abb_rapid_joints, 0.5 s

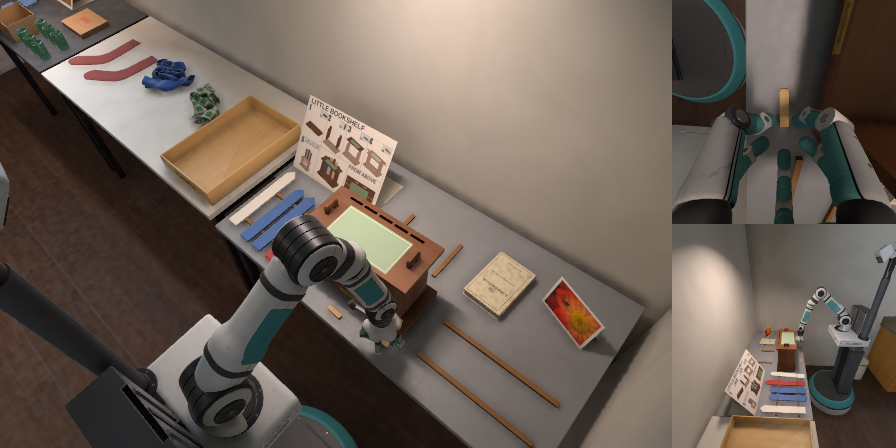R joints 12 41 122 6 13 30, 485 -81 66, 7 1 -100, 67 -74 4, 40, tips 0 -28 147, 26 -8 147, 16 23 147, -16 23 147, -26 -8 147. Torso joints 746. Base. Camera 57 -441 1365, 40 46 -79, 67 -73 -9
MoveAbsJ [11.6,41.0,122.4,6.0,12.7,30.3], vmax, fine, tool0;
g_MoveTo 39.9;
Set_thumb [0.0,-27.9,146.7];
Set_index [26.3,-8.2,146.7];
Set_middle [16.5,22.8,146.9];
Set_ring [-16.2,22.7,146.8];
Set_little [-26.0,-8.3,146.9];
Set_torso [746.2];
Set_base [0.0,0.0,0.0];

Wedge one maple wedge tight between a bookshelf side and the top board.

MoveAbsJ [11.1,42.1,121.5,2.5,12.4,34.1], vmax, fine, tool0;
g_MoveTo 40.0;
Set_index [26.4,-8.6,147.1];
Set_middle [16.1,22.3,147.1];
Set_ring [-16.2,22.5,147.3];
Set_little [-26.8,-8.6,147.3];
Set_base [-0.1,0.1,0.0];
